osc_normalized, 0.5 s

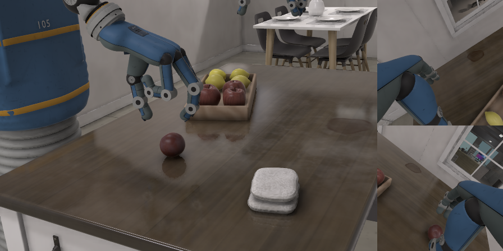R 796 -273 106, 11 2 -99, 98 16 11, 78, tips 27 23 198, 42 126 200, 11 126 199, -18 64 106. L 813 324 261, 0 0 -100, -100 0 0, 154, tips 27 17 196, 37 -167 198, 7 -168 200, -22 -169 194. Camera 1364 -1112 429, -49 80 -34, 86 50 -6

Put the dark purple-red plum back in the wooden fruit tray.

[0.043, -0.056, -0.014, 0.000, 0.000, 0.000, -0.01, 0.000, 0.000, 0.000, 0.000, 0.000, 0.000, 0.000, 0.000, 0.000, 0.000, 0.000, 0.000, 0.000, 0.000, 0.000, 0.000, 0.000, 0.000, -1.00, 0.000, 0.000, 0.000, 0.000, 0.000, 0.000, 0.000, 0.000, 0.000, 0.000, 0.000, 0.000]
